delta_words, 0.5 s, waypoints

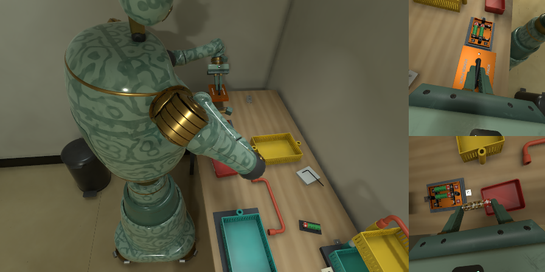R 114 740 708, 43 89 12, 21 2 -98, 64. L 124 735 1046, 10 75 -65, -99 1 -14, 9. Base. Camera 861, 5 73 68, 100 -7 0

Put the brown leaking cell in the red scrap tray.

R right 20 down 41 near 61 ccw 11 tipright 3 close 10 L right 0 close 9 B500500500
